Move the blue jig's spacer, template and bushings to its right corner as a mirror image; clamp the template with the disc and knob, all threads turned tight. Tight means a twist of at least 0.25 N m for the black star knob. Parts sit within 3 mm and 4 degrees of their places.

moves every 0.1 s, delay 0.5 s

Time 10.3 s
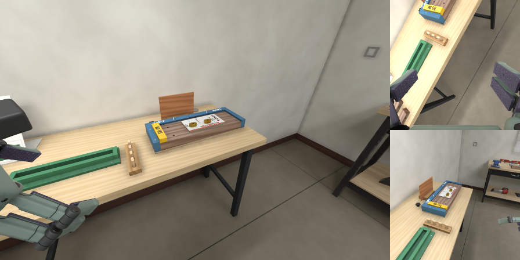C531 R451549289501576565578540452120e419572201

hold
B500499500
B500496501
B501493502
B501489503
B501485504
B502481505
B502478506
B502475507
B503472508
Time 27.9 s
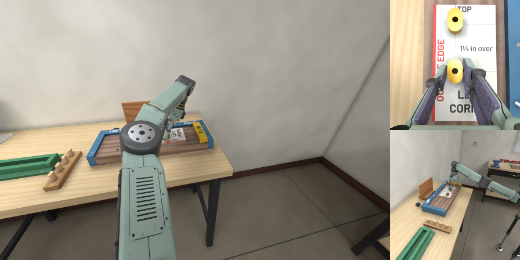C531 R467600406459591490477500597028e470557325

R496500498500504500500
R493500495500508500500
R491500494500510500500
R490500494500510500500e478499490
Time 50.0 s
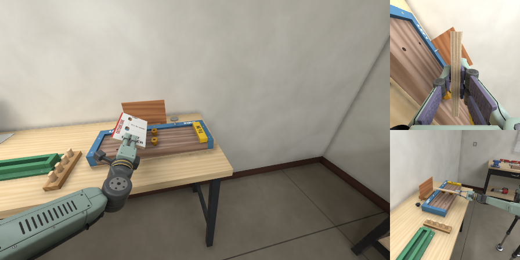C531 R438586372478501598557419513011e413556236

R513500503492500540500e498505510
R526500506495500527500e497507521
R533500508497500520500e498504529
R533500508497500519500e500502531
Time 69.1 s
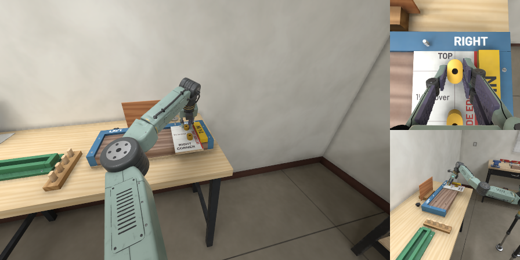C531 R491600427490590542597500523027e459568323

hold
hold
R500490500
R501480499500499500525
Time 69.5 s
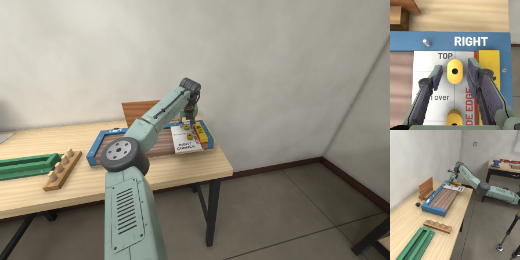C531 R491600427490590542597500524044e459568323

R508483496498493498500
R515493493495486496500
R518499492493482496500
R518499492494481496500
R518499491494481497500e527490506
R518499491494481498500e529491506
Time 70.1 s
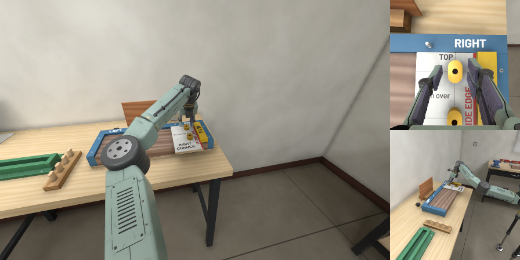C531 R491596427490590542597500524045e460566323

R518498491495481498500
R517498492495483499500
R510499495497489499500
R504499498499496500500
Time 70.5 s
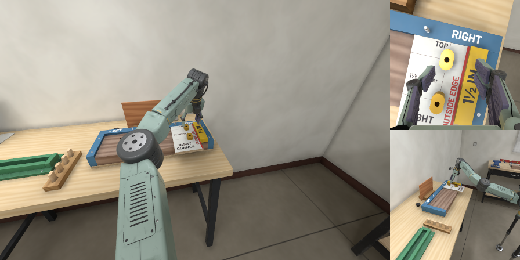C531 R498594424486594532589497546069e470564327

R499500500
hold
hold
B507501500
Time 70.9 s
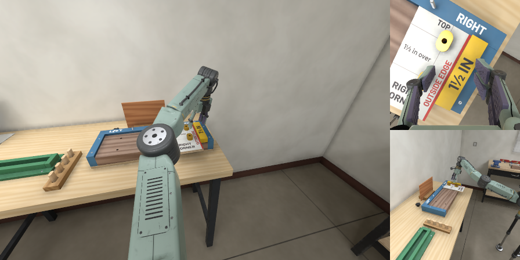C531 R505593421482596520573499569069e482561329

B518504500
B531507499
B542509499
B552510499
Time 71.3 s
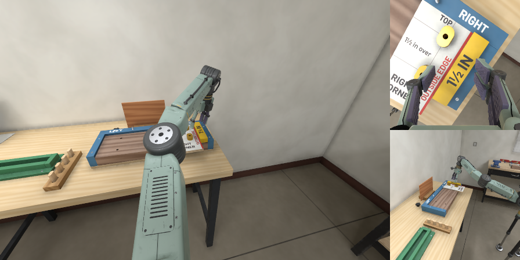C531 R506593420481597518570500571069e484561329

B559511499
B563512499
B564513499
B561512499
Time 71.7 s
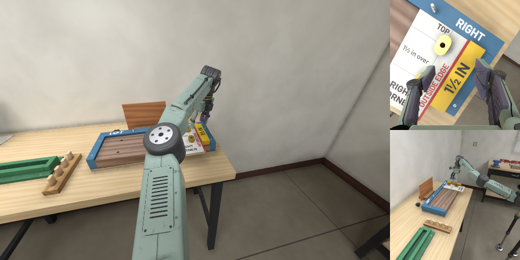C531 R506593420481596519570500571069e484561330

B557511499
B550510499
B542509499
B530506499
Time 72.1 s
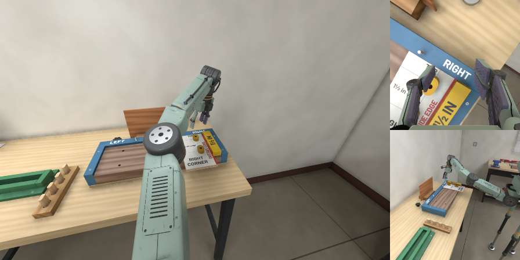C531 R506593420481597518570500571069e484561329

B517503499
hold
hold
hold
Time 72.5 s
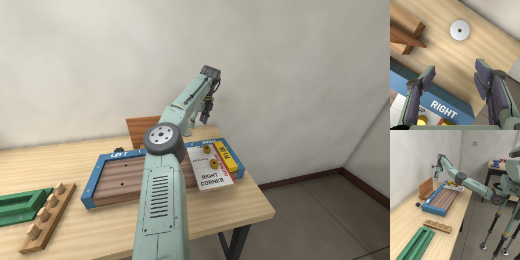C531 R506593420482597518570500571069e483561332

hold
hold
hold
R493511507500501500500
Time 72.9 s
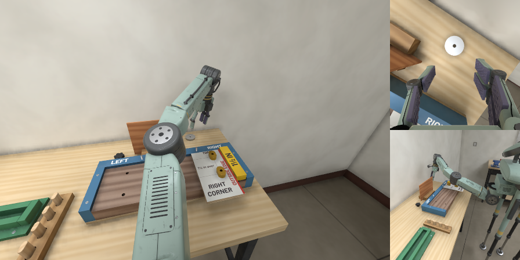C531 R506593420482597518570500571069e484561329

R485524514500502500500
R480534519500502500500
R480537520501503501500
R484537516
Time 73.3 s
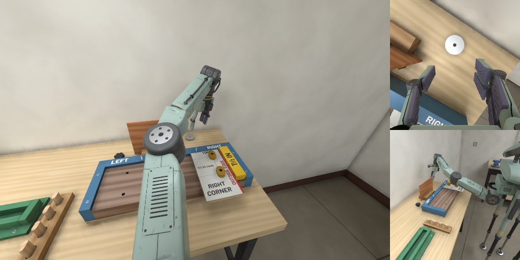C531 R506593420482597518570500571069e484561329

R489535511
R494527506
R497516503
R499508501
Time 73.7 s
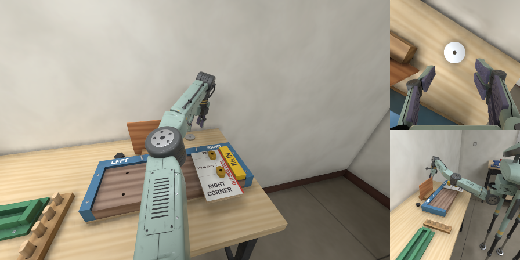C531 R501602425482597519572500570069e485565331

R500503500
R500501500
hold
R500500500500500500460
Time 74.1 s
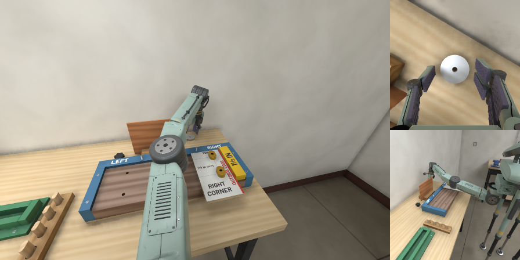C531 R496616430482596519573500568069e485573332

R500500500500500500460
R500500500500500500460
R500500500500500500460
R500500500500500500460
